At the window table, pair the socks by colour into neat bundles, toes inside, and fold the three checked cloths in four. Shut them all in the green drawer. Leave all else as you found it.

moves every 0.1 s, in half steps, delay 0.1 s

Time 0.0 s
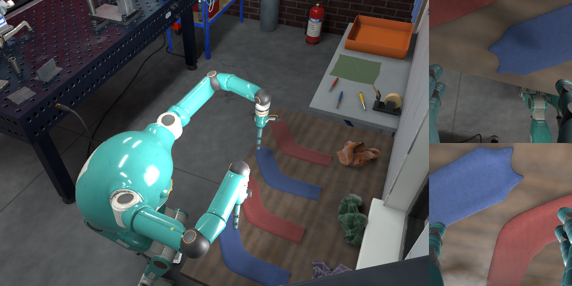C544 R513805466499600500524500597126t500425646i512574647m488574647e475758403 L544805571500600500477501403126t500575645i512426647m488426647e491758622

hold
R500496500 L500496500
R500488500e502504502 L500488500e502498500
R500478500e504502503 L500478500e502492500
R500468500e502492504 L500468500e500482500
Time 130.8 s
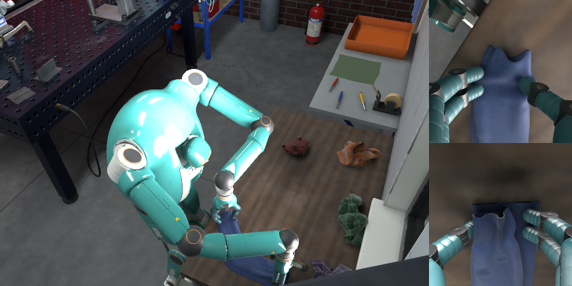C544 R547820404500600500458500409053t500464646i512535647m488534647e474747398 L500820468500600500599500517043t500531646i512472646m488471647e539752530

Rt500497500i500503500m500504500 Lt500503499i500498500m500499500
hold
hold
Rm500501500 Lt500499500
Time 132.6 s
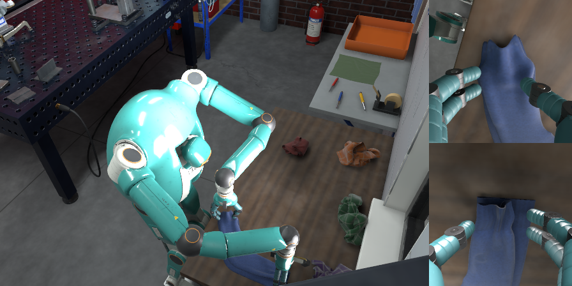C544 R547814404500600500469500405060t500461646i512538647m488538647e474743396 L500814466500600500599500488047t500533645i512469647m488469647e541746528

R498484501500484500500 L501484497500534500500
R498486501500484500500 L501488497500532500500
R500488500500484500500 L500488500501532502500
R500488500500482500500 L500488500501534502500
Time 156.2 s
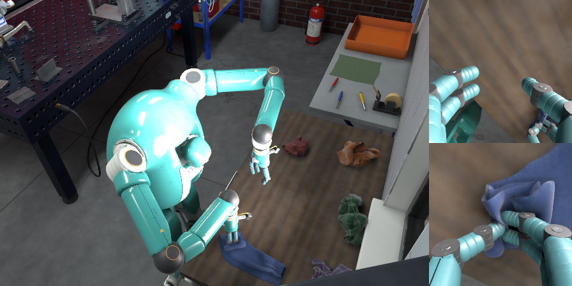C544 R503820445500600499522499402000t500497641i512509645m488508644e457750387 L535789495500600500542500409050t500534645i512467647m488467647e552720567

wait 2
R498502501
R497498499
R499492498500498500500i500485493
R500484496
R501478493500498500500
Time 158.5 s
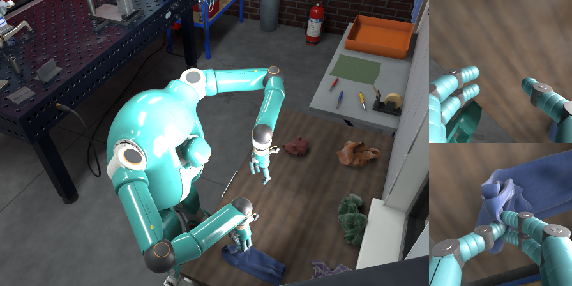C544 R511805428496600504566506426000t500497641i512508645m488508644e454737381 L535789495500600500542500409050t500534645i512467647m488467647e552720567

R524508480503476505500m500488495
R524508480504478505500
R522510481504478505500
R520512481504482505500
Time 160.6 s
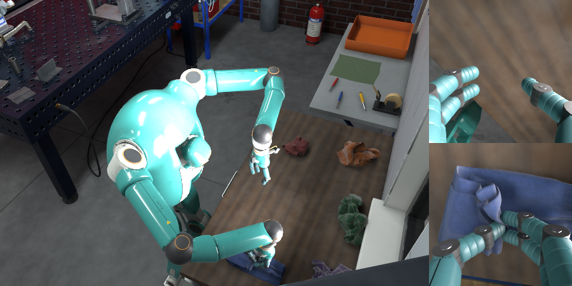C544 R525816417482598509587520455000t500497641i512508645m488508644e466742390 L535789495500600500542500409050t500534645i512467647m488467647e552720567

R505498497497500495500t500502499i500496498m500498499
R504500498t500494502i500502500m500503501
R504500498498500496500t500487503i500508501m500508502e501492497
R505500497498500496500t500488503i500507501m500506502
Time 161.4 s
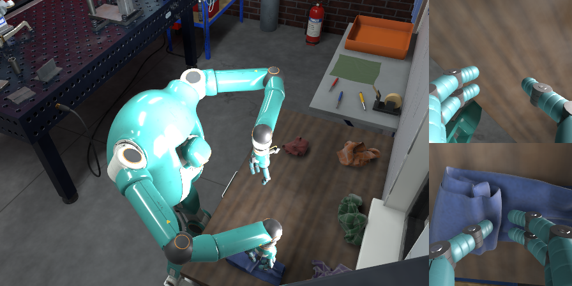C544 R528816416487599507588514455019t500481645i512518647m488517646e466741389 L535789495500600500542500409050t500534645i512467647m488467647e552720567

R506498499498500496500t500495500i500506500m500506500
R506500499497500495500t500496500
R505500497497500495500t500496500i500505500m500505500
R507498497497500495500t500496500i500504500m500504500
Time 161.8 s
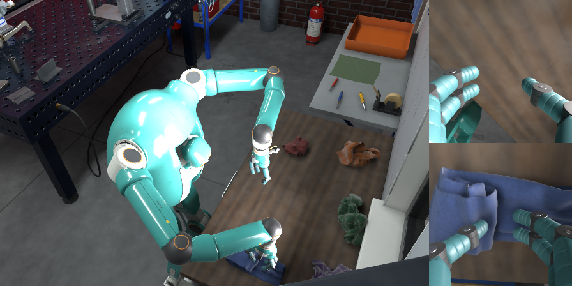C544 R529816416490599505588511455030t500476645i512523646m488523646e466741389 L535789495500600500542500409050t500534645i512467647m488467647e552720567

R509498496497500493500
R511498495497500493500t500497500i500503500m500503500
R511498495497500493500
R511498495494500492500t500498500i500502500m500502500
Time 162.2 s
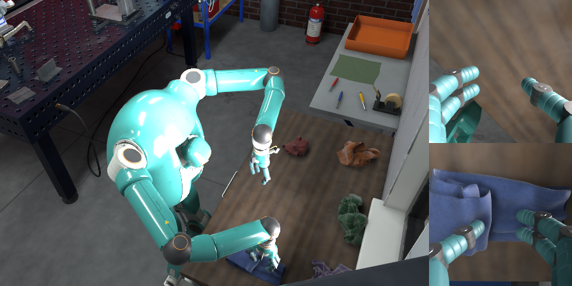C544 R531815415495600503589506454038t500472645i512527647m488527646e465740388 L535789495500600500542500409050t500534645i512467647m488467647e552720567

R509498496495500494500
R505498497498500496500m500501500
hold
R502500499
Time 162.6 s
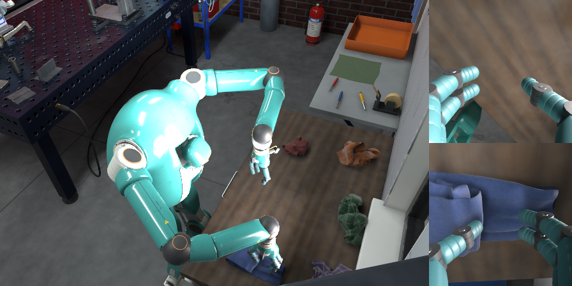C544 R533815414500600500589500454041t500470645i512529647m488528646e465740388 L535789495500600500542500409050t500534645i512467647m488467647e552720567

hold
hold
R500492500t500499500i500501500m500501500
R502484499
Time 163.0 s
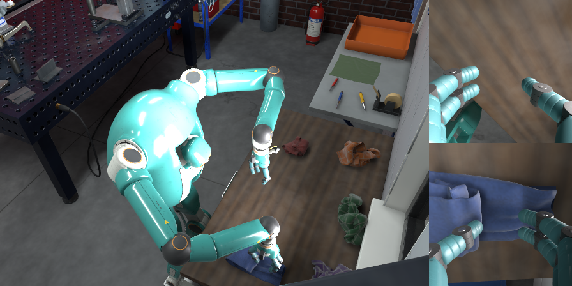C544 R533815414500600500589500454042t500470645i512529647m488529646e465740388 L535789495500600500542500409050t500534645i512467647m488467647e552720567

R504472498
R504466498t500499500m500501500
R510468493
R517474490
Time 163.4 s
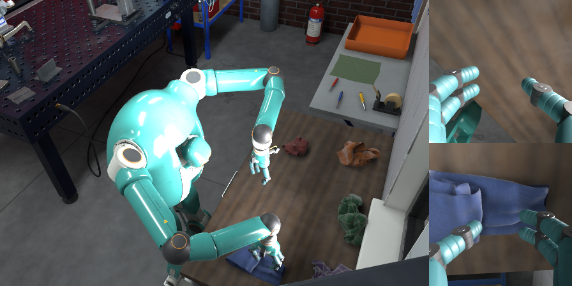C544 R534809414500600500589500454043t500469645i512529647m488529646e465737388 L535789495500600500542500409050t500534645i512467647m488467647e552720567

R523478487
R528480484
R529484482
R527484482
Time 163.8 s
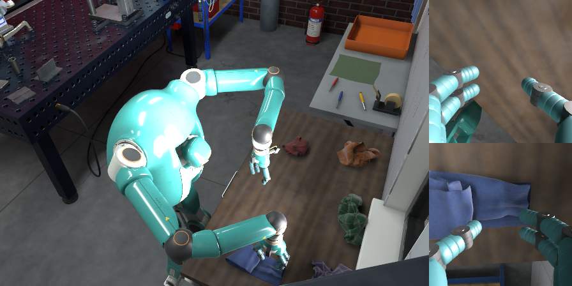C544 R538804411500600500589500454044t500469645i512530647m488530646e468735389 L535789495500600500542500409050t500534645i512467647m488467647e552720567

R523486487
R515490490
R508496494
hold
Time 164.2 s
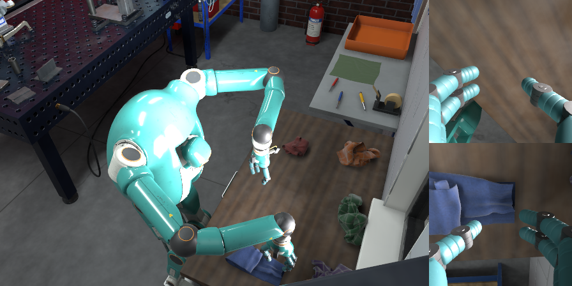C544 R543802408500600500589501454044t500469645i512530647m488530646e471734391 L535789495500600500542500409050t500534645i512467647m488467647e552720567

hold
hold
R500508500t500502500i500498500m500499500
R498520501500498500500t500507499i500495499m500495499
R497532504t500503500i500498500m500498500
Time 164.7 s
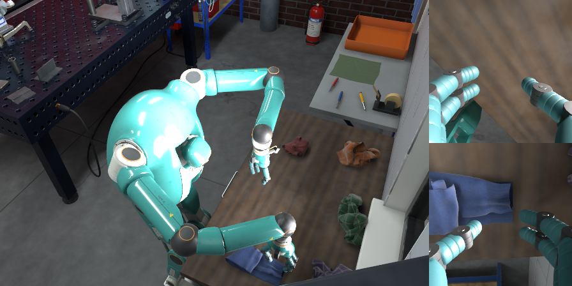C544 R544803408500600500589500455043t500470645i512529647m488530646e471734392 L535789495500600500542500409050t500534645i512467647m488467647e552720567

R497538504500496500500t500507498i500494499m500494499
R497542504t500498500i500501500m500501500
R499542503499498498500e500514504
R499538503499498498500t500496501
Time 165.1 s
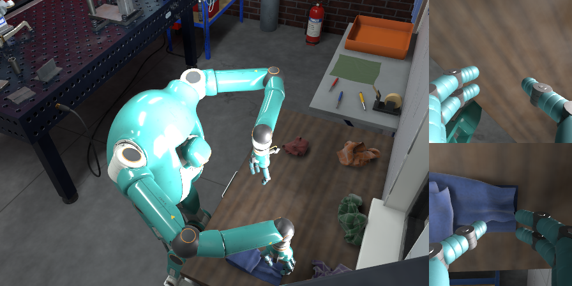C544 R543811408500600500590500457035t500474644i512525646m488526646e471738393 L535789495500600500542500409050t500534645i512467647m488467647e552720567

R499530503500498500500m500501501
R498526501
R500520500
R500516500
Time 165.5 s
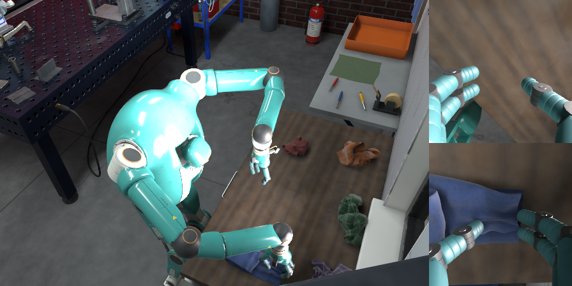C544 R543817409500600500591500458039t500471645i512527646m488528647e472741394 L535789495500600500542500409050t500534645i512467647m488467647e552720567

R500516500
R500514500
R500510500
hold
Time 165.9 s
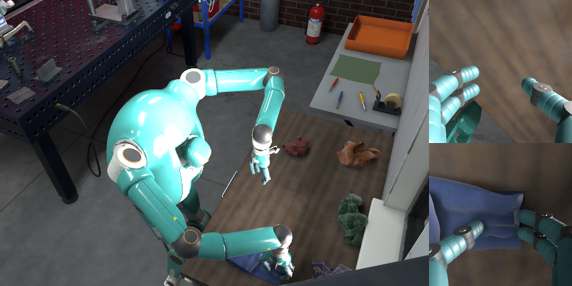C544 R543820409500600500591500458039t500471645i512527646m488528647e472743395 L535789495500600500542500409050t500534645i512467647m488467647e552720567

hold
Rt500503500i500499500m500497499
Rt500509498i500494499m500492498
Rt500515496i500489498m500487497
Rt500515495i500488497m500488497
Rt500514495i500488497m500488497
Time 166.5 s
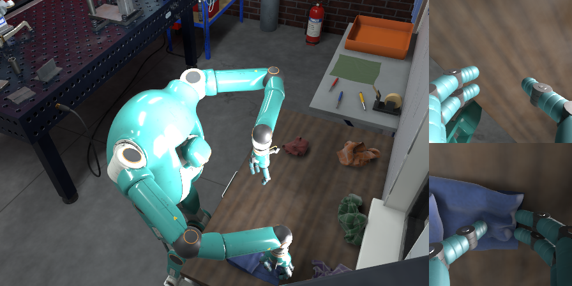C544 R543821409500600500591500458027t500478644i512523645m488521645e472743395 L535789495500600500542500409050t500534645i512467647m488467647e552720567

Rt500506499i500493499m500494499
Rt500501501i500497500m500497500
R502500499t500498503i500500502m500500502
Rt500498502
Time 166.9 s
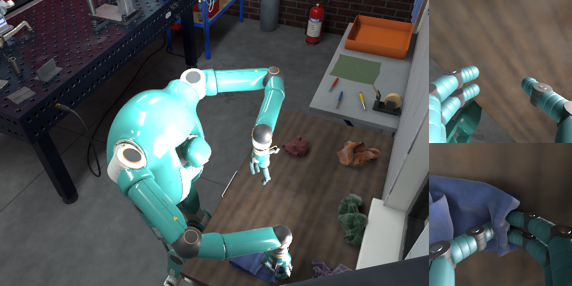C544 R543821409500600500591500458007t500489641i512513644m488512643e472743395 L535789495500600500542500409050t500534645i512467647m488467647e552720567

Rt500498502i500501501m500501501
Rt500500501i500499500m500499500
Rt500500501
Rt500502500i500498500m500498500
R500502500t500507498i500494499m500494499
Rt500513495i500489497m500490497
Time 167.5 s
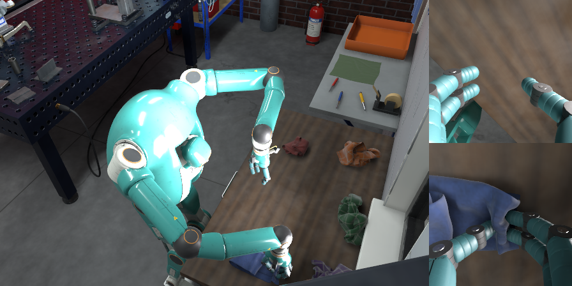C544 R543821409500600500591500458008t500488643i512513645m488512645e472743395 L535789495500600500542500409050t500534645i512467647m488467647e552720567

Rt500517492i500486494m500486494
Rt500516492i500486494m500486494
R502502499t500516492i500486494m500485494
hold
